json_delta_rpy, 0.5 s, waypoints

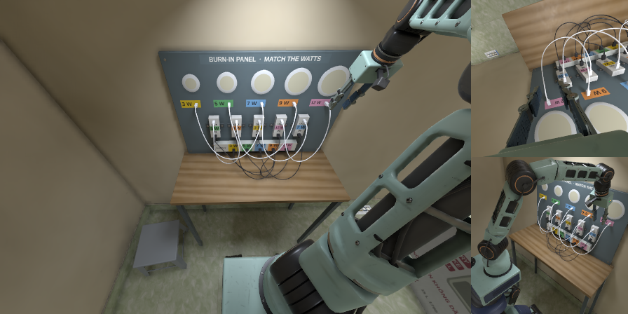R 545 -274 392, 38 0 -93, 0 100 0, 42. Base. Camera 0 133 683, 69 -1 -72, -2 -100 0

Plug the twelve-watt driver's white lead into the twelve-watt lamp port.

{"arm": {"position": {"x": -72.4, "y": 90.3, "z": -7.9}, "rotation": {"roll": 0.3, "pitch": 1.8, "yaw": 0.0}, "grip": 0.58}}
